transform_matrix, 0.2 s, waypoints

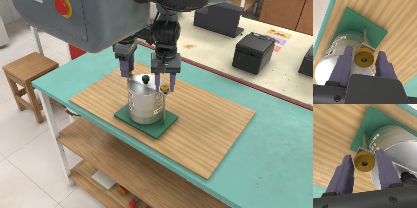R 231 -82 203, 0 0 -100, -61 79 0, 39. L 230 88 203, 0 0 -100, 94 35 0, 39. Base. Camera -421 -533 791, 61 46 -64, 61 -80 1
right matrix: -0.794 -0.608 -0.001 0.231 -0.608 0.794 0.000 -0.082 0.001 0.000 -1.000 0.203; gripper: 0.039
left matrix: -0.352 0.936 0.000 0.230 0.936 0.352 0.001 0.088 0.001 0.001 -1.000 0.203; gripper: 0.039
base: 0.000 0.000 0.000

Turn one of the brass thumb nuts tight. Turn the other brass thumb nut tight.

right matrix: -0.656 -0.754 -0.001 0.231 -0.754 0.656 -0.001 -0.082 0.001 0.000 -1.000 0.203
left matrix: -0.532 0.847 0.000 0.230 0.847 0.532 0.001 0.088 0.001 0.001 -1.000 0.203
